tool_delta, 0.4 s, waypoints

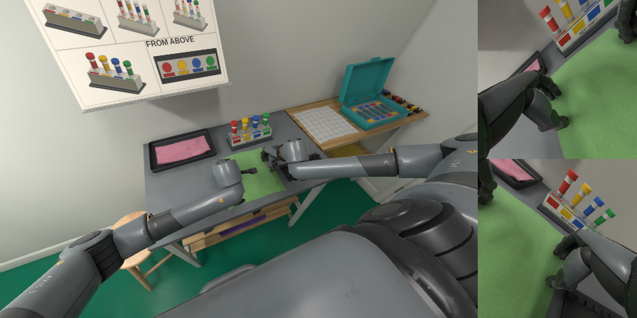R 133 595 453, 0 100 0, -34 0 94, 48, tips 16 13 124, 26 78 125, 6 78 124, -13 40 67. L -57 595 380, -1 100 0, 35 1 -94, 48, tips 17 -15 123, 26 -79 124, 6 -79 124, -13 -40 67. Base. Head -22 51. Camera 1412, 0 78 63, 100 0 0

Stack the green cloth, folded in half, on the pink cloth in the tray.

R500498510500500500501t500501500i500502500m500502501r500500500 L500500506500500500501t500500500i500500500m500500500r500500500 B500500500 E501500
